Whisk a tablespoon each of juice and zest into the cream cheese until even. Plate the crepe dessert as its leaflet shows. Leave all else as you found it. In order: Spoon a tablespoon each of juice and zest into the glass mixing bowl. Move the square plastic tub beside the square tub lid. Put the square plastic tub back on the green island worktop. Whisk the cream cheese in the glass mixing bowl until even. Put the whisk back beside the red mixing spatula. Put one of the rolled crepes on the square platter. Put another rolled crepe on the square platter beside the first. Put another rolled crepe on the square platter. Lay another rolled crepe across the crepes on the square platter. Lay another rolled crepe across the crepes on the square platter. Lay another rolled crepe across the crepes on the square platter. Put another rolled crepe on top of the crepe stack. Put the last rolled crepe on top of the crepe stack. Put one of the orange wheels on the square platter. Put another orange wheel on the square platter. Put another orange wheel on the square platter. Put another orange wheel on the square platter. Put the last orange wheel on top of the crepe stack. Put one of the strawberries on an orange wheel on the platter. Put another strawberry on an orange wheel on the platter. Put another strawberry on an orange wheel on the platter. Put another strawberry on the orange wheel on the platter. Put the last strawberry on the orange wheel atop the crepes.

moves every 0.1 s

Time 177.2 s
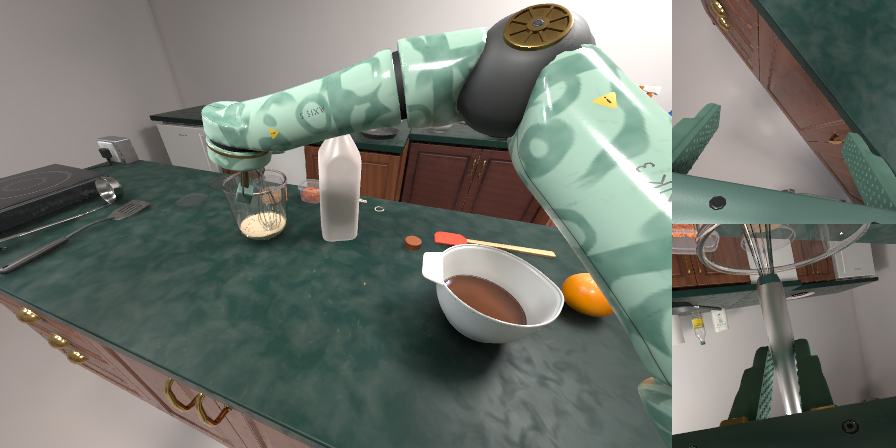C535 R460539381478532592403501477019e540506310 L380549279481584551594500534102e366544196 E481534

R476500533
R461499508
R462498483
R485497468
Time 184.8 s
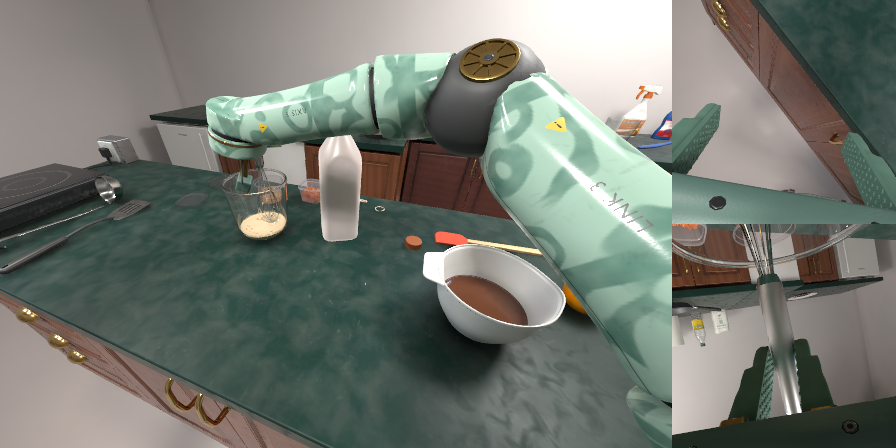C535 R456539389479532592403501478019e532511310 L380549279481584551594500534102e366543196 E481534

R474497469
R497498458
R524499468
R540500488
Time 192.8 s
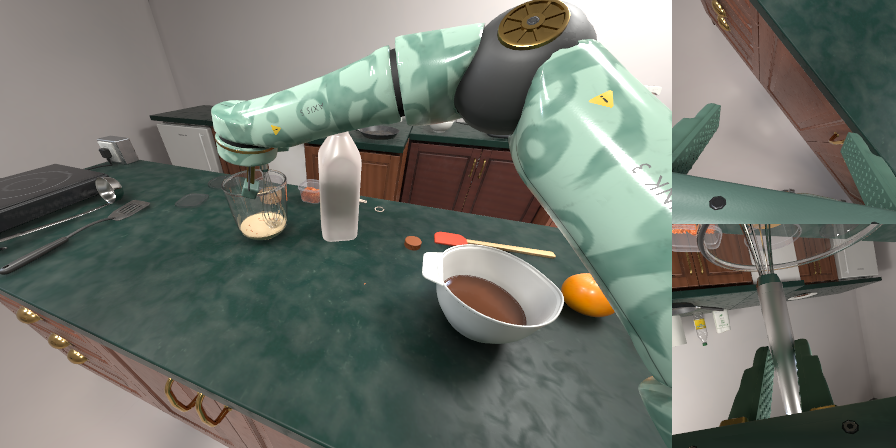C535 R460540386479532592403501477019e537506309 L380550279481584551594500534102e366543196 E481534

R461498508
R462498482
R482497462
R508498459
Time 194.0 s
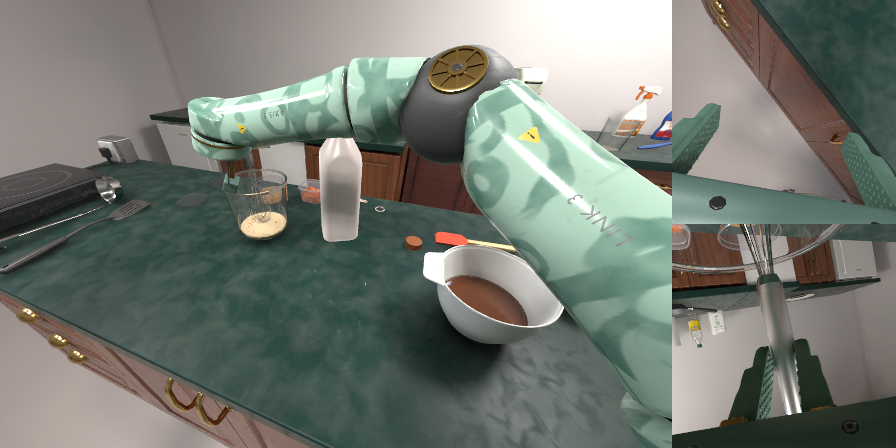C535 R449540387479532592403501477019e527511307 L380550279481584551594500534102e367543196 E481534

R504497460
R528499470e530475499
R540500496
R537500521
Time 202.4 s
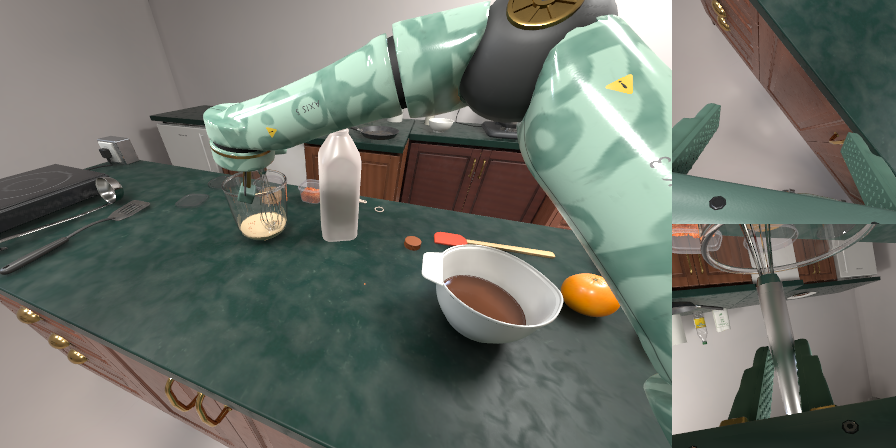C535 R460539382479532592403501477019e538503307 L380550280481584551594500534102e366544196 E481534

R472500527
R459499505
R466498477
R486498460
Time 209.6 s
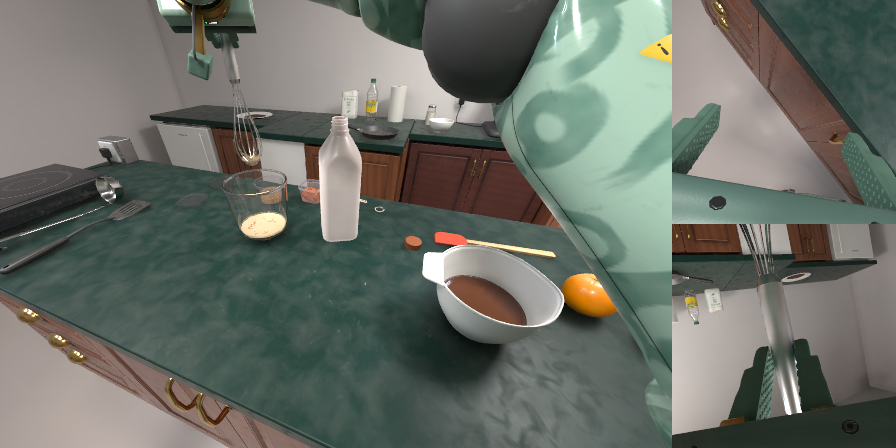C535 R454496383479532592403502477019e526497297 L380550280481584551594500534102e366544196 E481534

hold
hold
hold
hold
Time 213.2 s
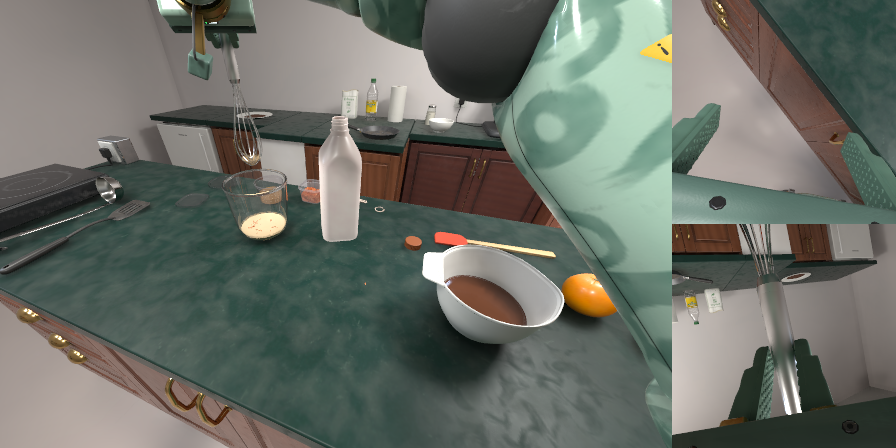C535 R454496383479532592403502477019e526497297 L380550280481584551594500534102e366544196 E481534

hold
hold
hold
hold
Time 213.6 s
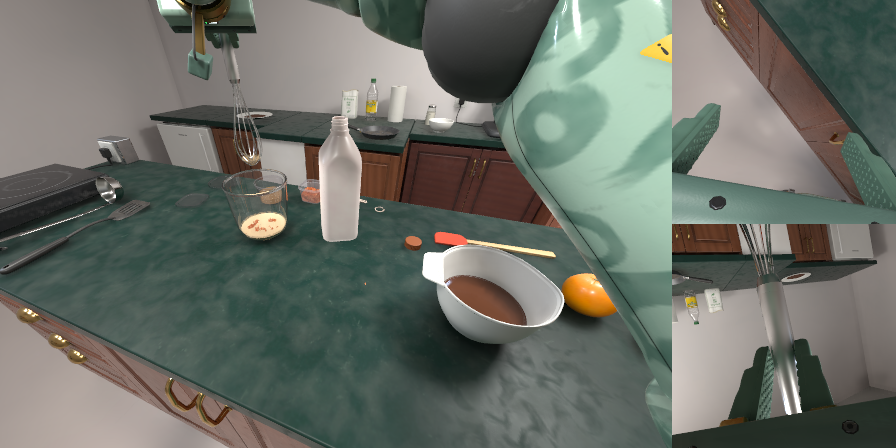C535 R454496383479532592403502477019e526497297 L380550280481584551594500534102e366544196 E481534

hold
hold
hold
hold
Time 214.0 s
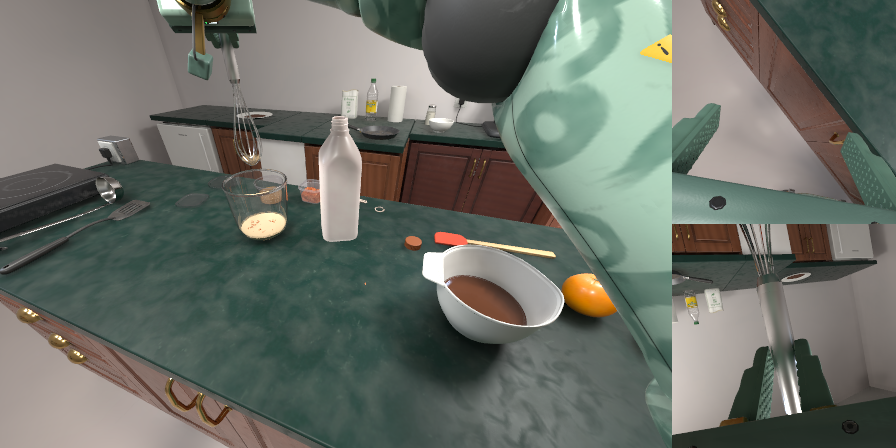C535 R454496383479532592403502477019e526497297 L380550280481584551594500534102e366544196 E481534

hold
R505499486
R510499471
R516498455
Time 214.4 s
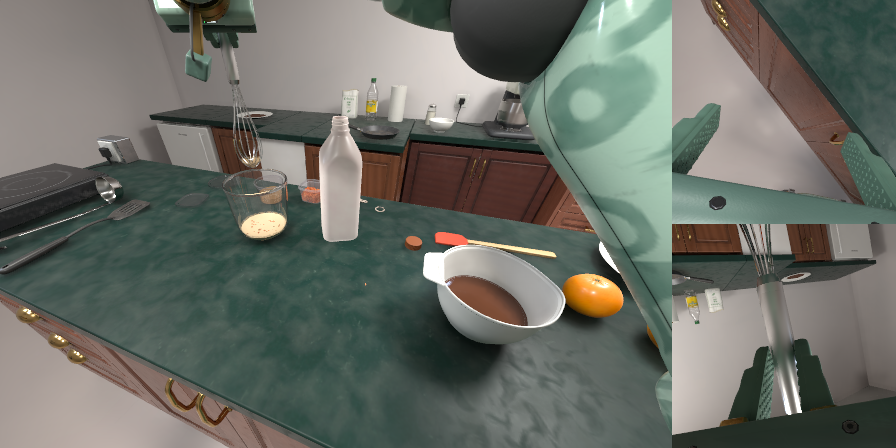C535 R456496377479531593403502477019e532492295 L380550280481584551594500534102e366543196 E481534

R521500447499501501500
R529506451497503503500e540478488
R539512462495506506500e543488497
R550520482492510510500e544498507
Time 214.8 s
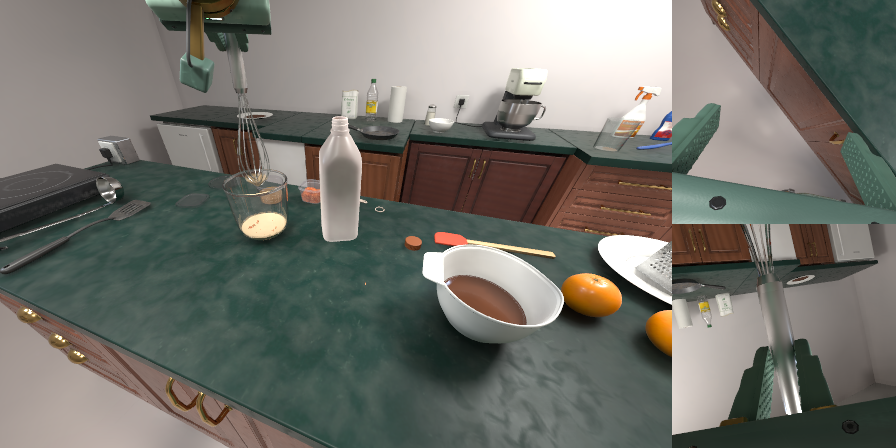C535 R467498358481533592402497481019e548483290 L380550280481584551594500534102e366544196 E481534

R558526497489514513500e546507514
R562530505488515515500
R562530507488516515500
R562529506489516515500
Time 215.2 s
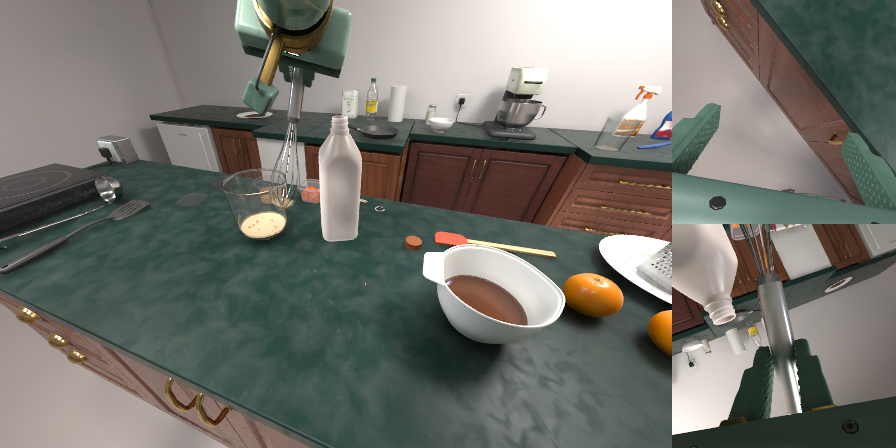C535 R491509358491543590403475502019e567486294 L380550279481584551594500534102e366543196 E481534

R561530505489516515500
R561530506488515515500
R561531506488515516500e549530508
R561530506488515516500e549535507
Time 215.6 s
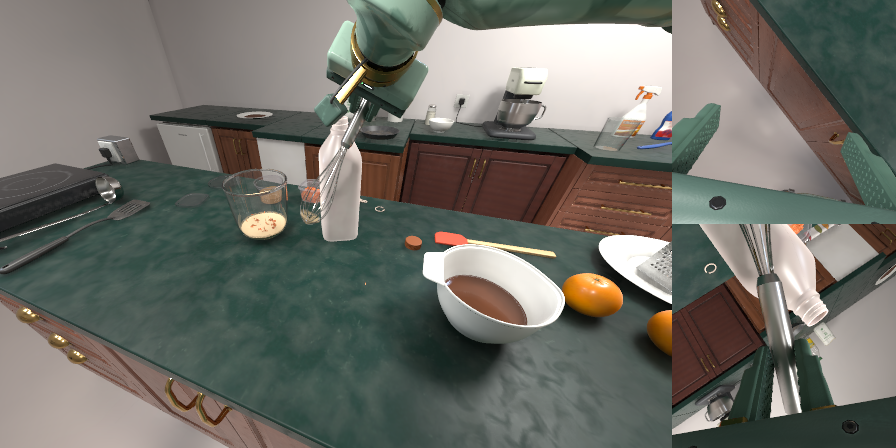C535 R513520360497554584412459524019e588495296 L380550279481584551594500534102e366544196 E481534

R561530506489516515500
R560530506489516515500
R559530506488515515500
R558530508488515515500
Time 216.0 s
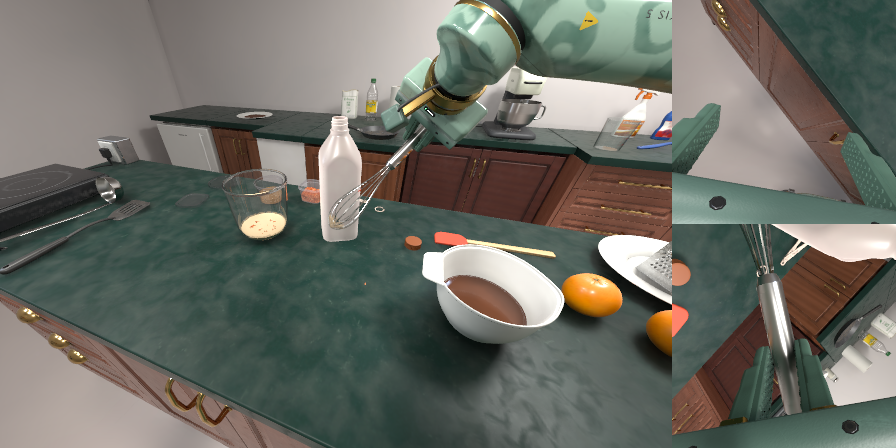C535 R540534363501568573434446551019e606509295 L380550280481584551594500534102e366544196 E481534

R558529509488516516500e534540490
R557530510488517516500e530540489
R556529511488516516500
R555528511489516516500
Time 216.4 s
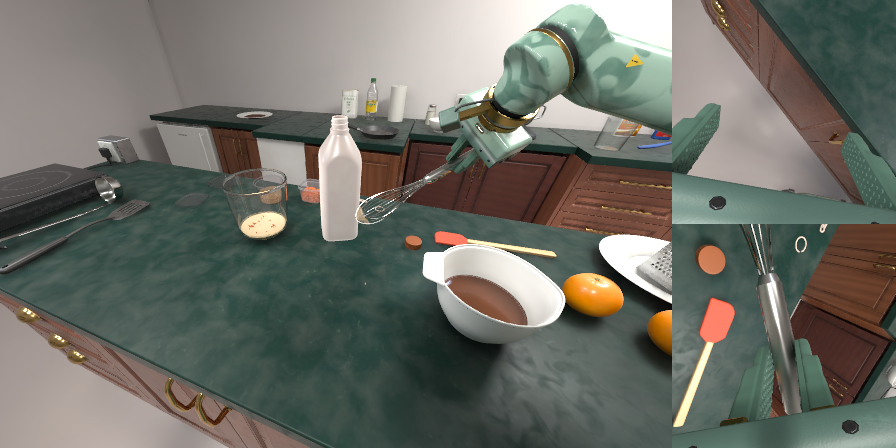C535 R565546367498580560461444573019e619525289 L380549279481584551594500534102e366543196 E481534

R555528511489516516500
R555528512489516516500
R555528513488516516500
R555528512488517516500
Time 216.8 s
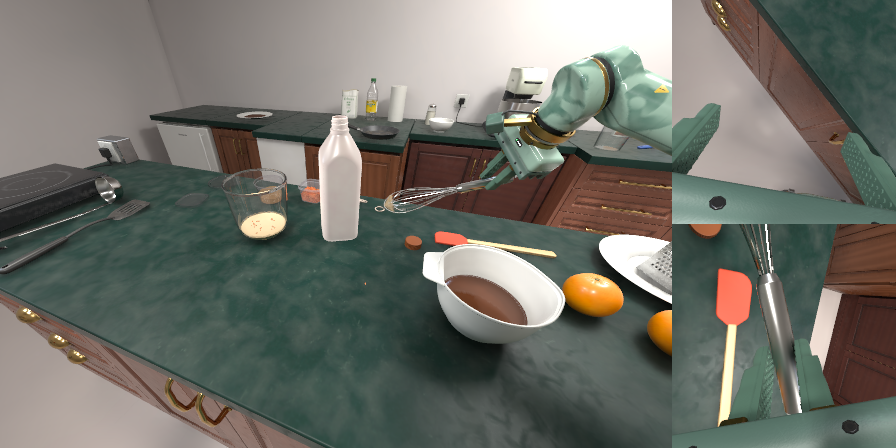C535 R587558371490587548493452587019e625535284 L380549279481584551594500534102e366543196 E481534

R555527512488517516500
R555527513489516516500
R554527513489516516500
R548529511490515514500
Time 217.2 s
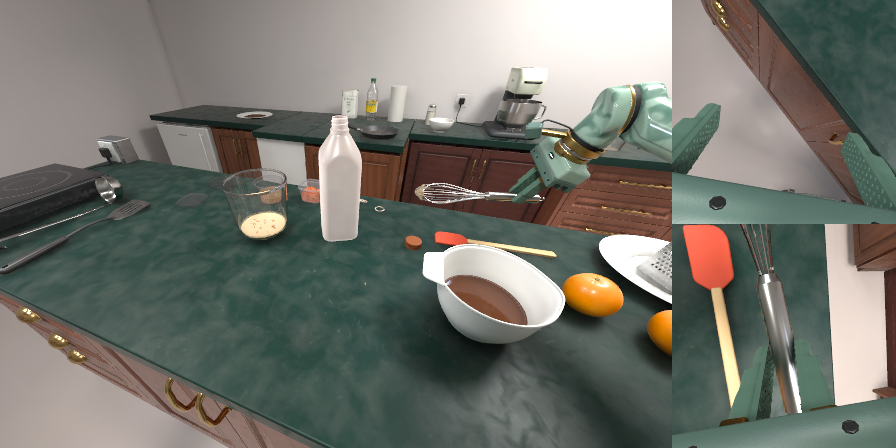C535 R610570376478591536524469592019e624537286 L380549279481584551594500534102e366543196 E481534

R540530509491513512500e487498518
R526534506495508507500e491503514
R512536504e496508506
R504534501e501509501
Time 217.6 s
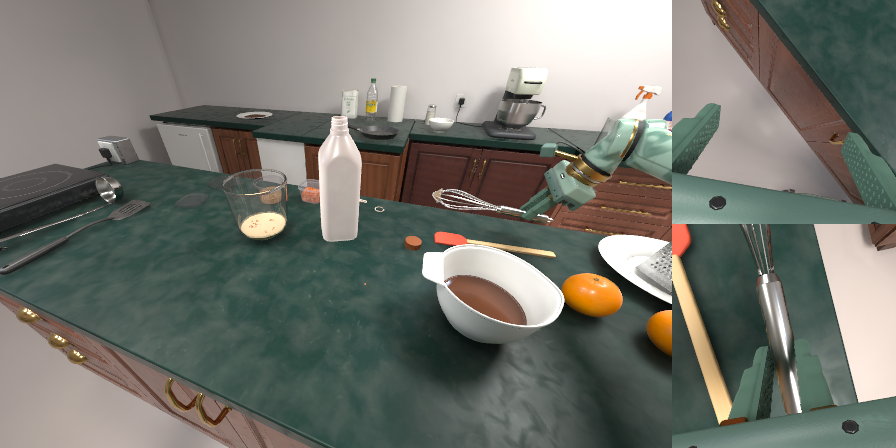C535 R622585379472591531538481590019e621539291 L380550279481584551594500534102e366544196 E481534

R500526500500500500500
R499518499
R499513499
R500506499
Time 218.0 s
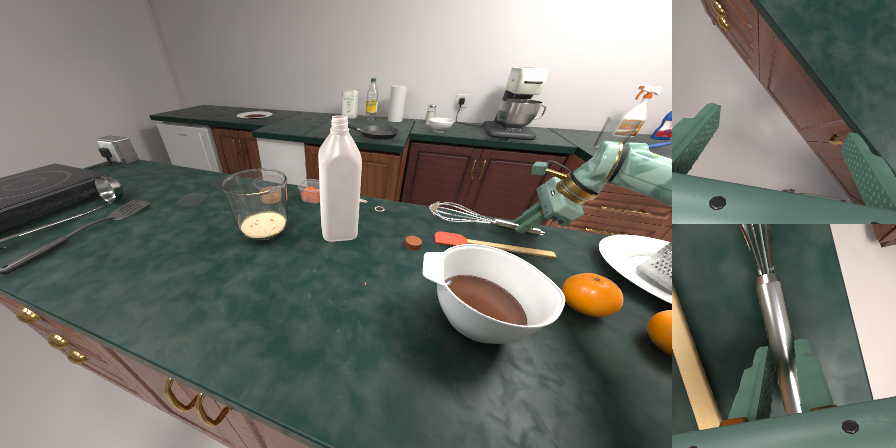C535 R622594379472591531538481590019e621541291 L380549279481584551594500534102e366543196 E481534

R500501499500500500519
hold
hold
hold
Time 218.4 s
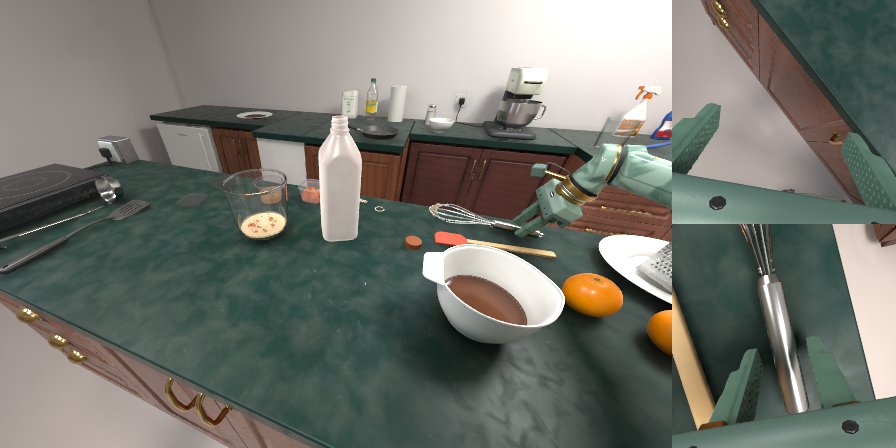C535 R622594379472591531538481590038e621541291 L380550279481584551594500534102e366544196 E481534

hold
hold
hold
R500500500
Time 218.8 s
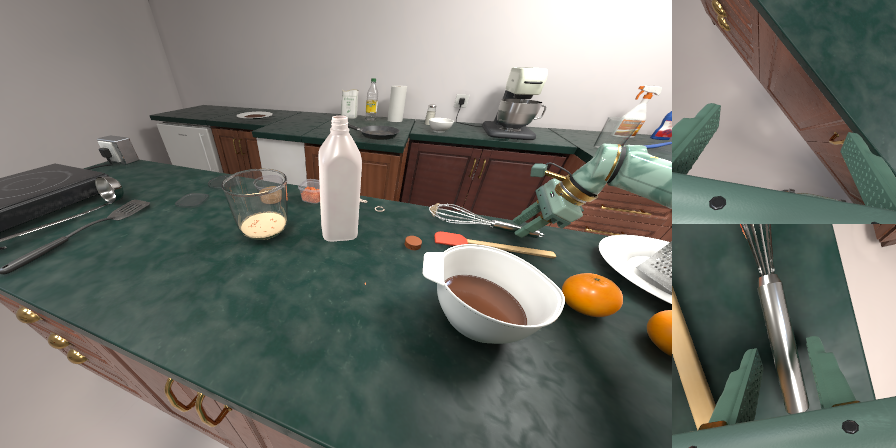C535 R622594379472591531538481590038e621541291 L380550279481584551594500534102e366543196 E481534

hold
R501498499
R504489496
R507479492
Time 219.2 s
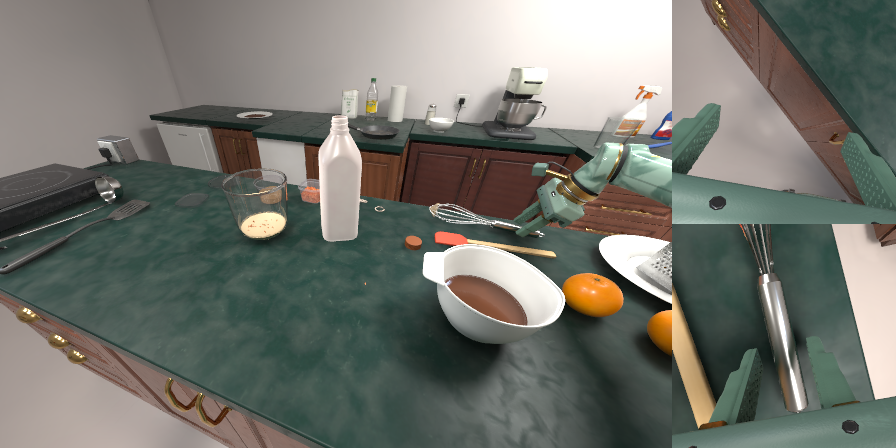C535 R623593379472591531538481590038e621541291 L380550279481584551594500534102e366543196 E481534

R509469489
R511465488
R510468489
R508475492
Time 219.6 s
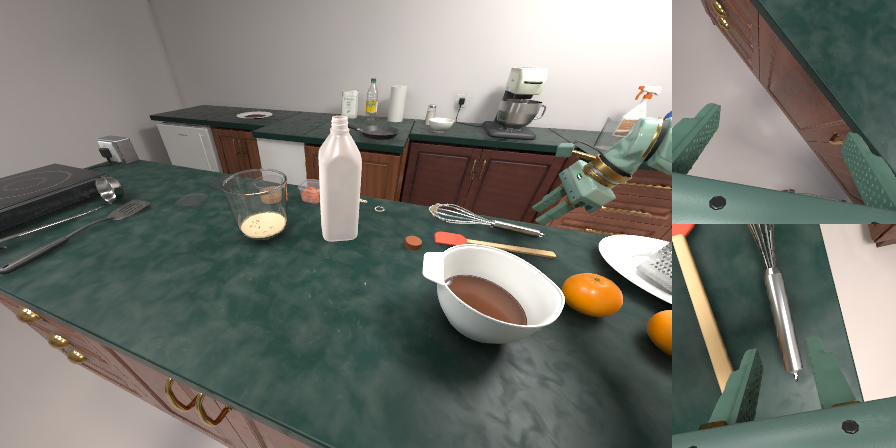C535 R627580374472591531538481590038e624538287 L380550279481584551594500534102e366544196 E481534

R504487496
hold
hold
hold
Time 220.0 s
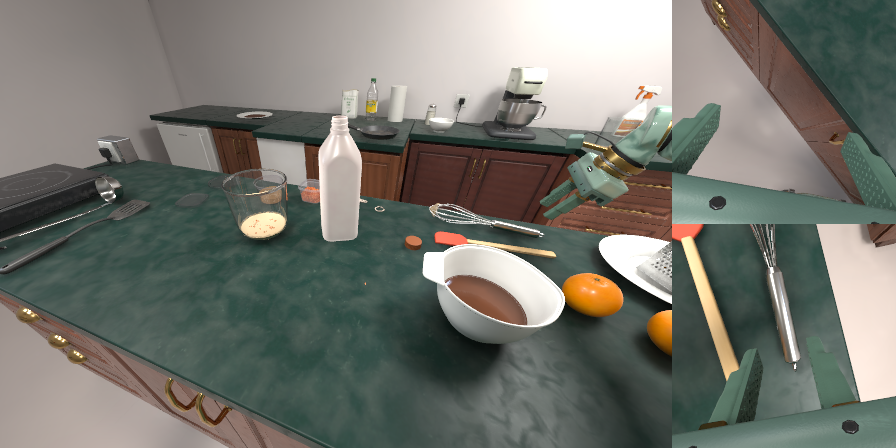C535 R628577373472591531538481590038e624538287 L380550279481584551594500534102e366544196 E481534

R500499499
hold
hold
hold
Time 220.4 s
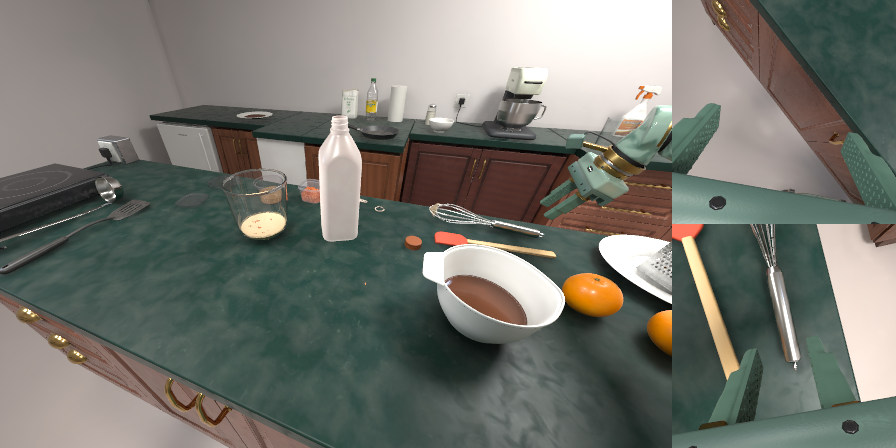C535 R628577373472591531538481590038e624538287 L380550279481584551594500534102e366543196 E481534

hold
hold
hold
hold
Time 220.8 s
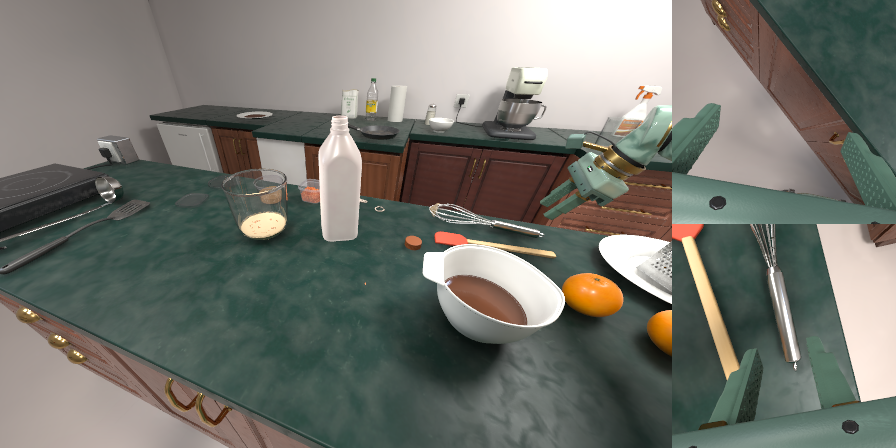C535 R628577373472591531538481590038e624538287 L380550279481584551594500534102e366543196 E481534

hold
hold
hold
hold
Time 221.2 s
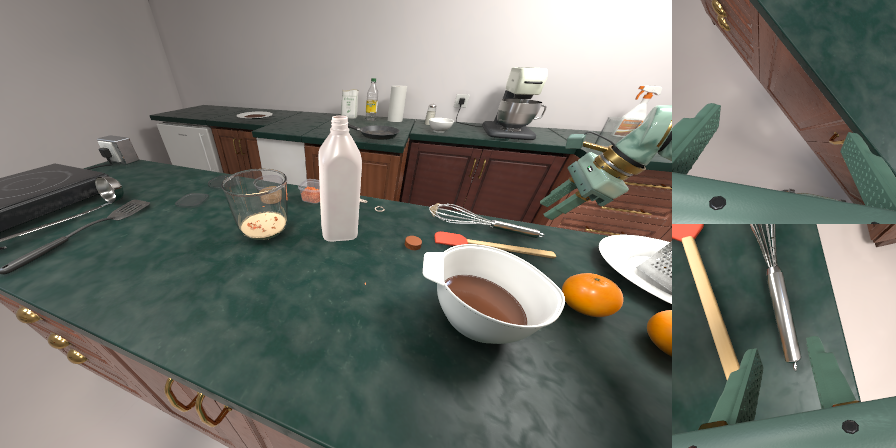C535 R628577373472591531538481590038e624538287 L380550279481584551594500534102e366543196 E481534

hold
E505500
E520499
E545497
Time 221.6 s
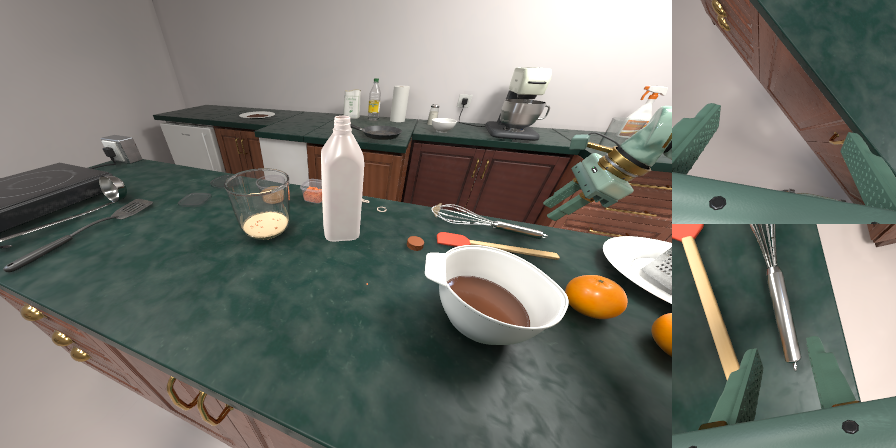C535 R631577370472591532540481590038e625538284 L381550282482584552595500532102e365544199 E482534

E574495
E604493
E630492
E651491
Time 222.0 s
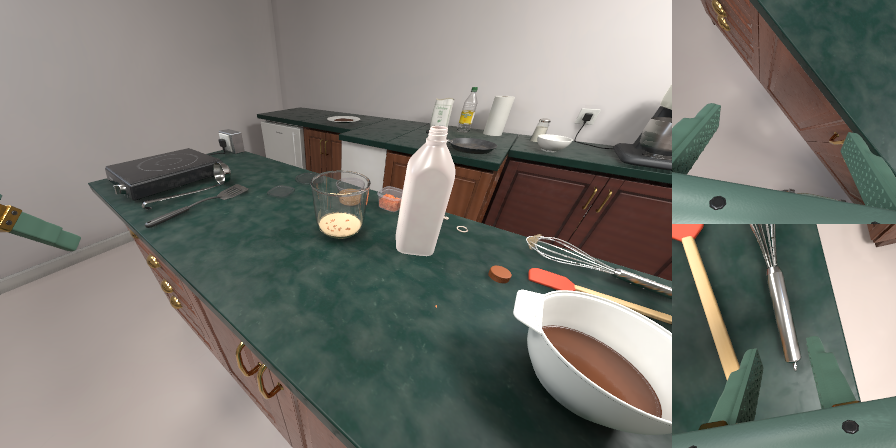C533 R674577313486591540570481569038e637538235 L409550321502584554600500496102e364544250 E503533

E664490
E673490
E672490
E666490
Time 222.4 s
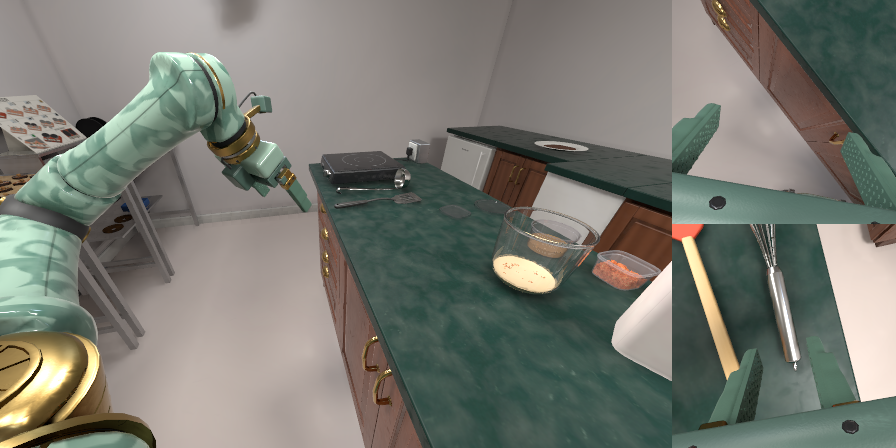C531 R687578181515591539598481508038e609539145 L490551358537584540574500432102e409545332 E543531

E652491
E631492
E606494
E575496
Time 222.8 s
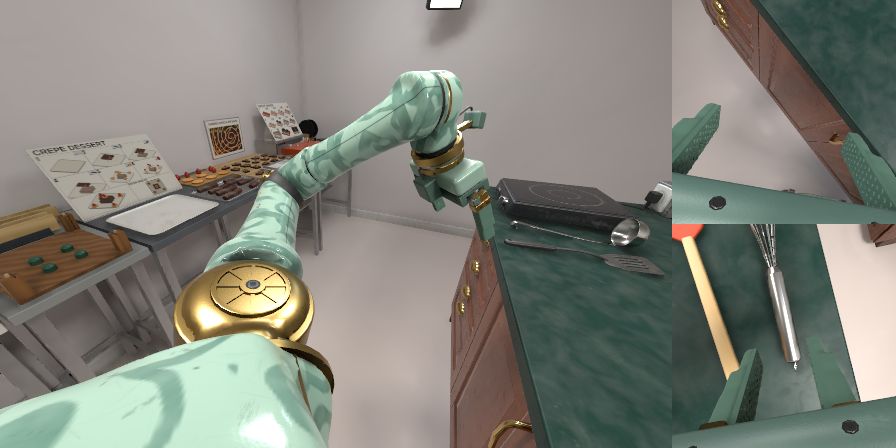C529 R629579084534591524585481452038e543540098 L564552342553584513523500403102e483546365 E577529

E544497
hold
hold
hold
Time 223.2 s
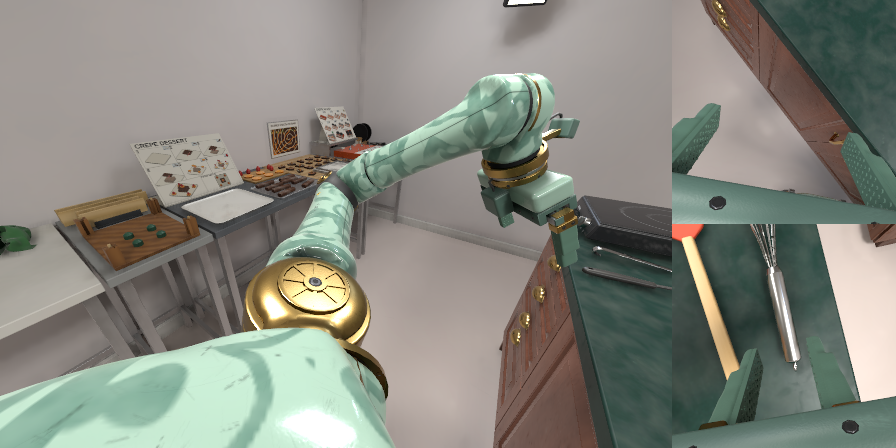C528 R606579067538591519577481439038e523540093 L580552331554584505508500400102e504546366 E586528

hold
hold
hold
hold
